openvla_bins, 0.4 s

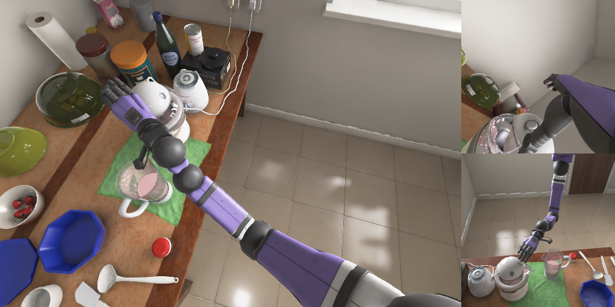R -303 -133 557, -38 -36 85, -61 -59 -52, 93, tips 14 -28 111, 22 123 106, 4 124 110, -12 125 106, -30 118 84. Base. Camera 1534, 0 -39 -92

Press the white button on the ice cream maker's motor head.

129 128 129 128 128 128 255 128 128 128 128 128 128 128 128 128 128 128 128 128 128 128 128 128 128
